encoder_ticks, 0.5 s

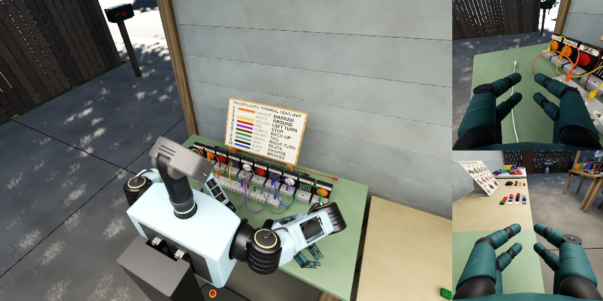R joints 78 33 -139 107 -119 115 96, 298 -385 135, -4 -95 -31, -100 4 0, 19, tips 19 -18 131, 19 18 131, -19 18 131, -19 -18 131. L joints 82 1 -143 94 -120 110 83, 410 229 135, 43 85 -31, 89 -45 0, 19, tips 19 18 131, 19 -18 131, -19 -17 131, -19 18 131. Torso joints 820. Base. Camera -219 -345 1154, 63 41 -66, 48 -87 -9
2931,2429,465,3268,692,3359,3136,19,19,-18,131,19,18,131,-19,18,131,-19,-18,131,2979,2063,418,3120,688,3300,2997,19,19,18,131,19,-18,131,-19,-17,131,-19,18,131,820,0,0,2048

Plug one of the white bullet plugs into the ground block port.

2930,2425,468,3266,696,3363,3137,19,19,-17,131,19,17,131,-19,18,131,-19,-18,131,2980,2067,416,3122,685,3296,2997,19,19,17,131,19,-18,131,-19,-18,131,-19,18,132,820,22,75,2046
